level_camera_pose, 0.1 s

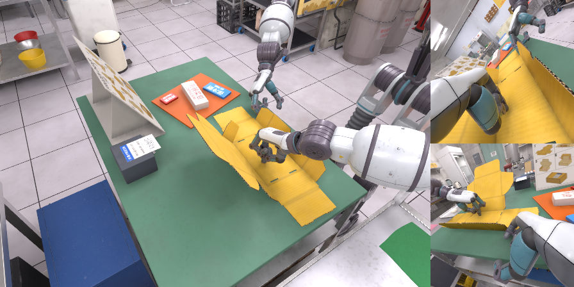R 214 714 856, 42 68 -60, -85 7 -52, 39, tips 22 17 143, 22 99 145, 9 55 93. L 144 710 604, -31 95 0, 59 19 -78, 0, tips 30 -54 100, 29 -46 147, 9 -54 93. Base. Camera 731, -1 72 69, 100 1 0
R554678464542568440415507448039t500500500i500500500m500500500 L536678401469595500559519422000t500500500i500500500m500500500 B500500500

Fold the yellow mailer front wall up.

R553679462542569440415506448039t499500500 L537683400470595499559518421000t500499500i500502499
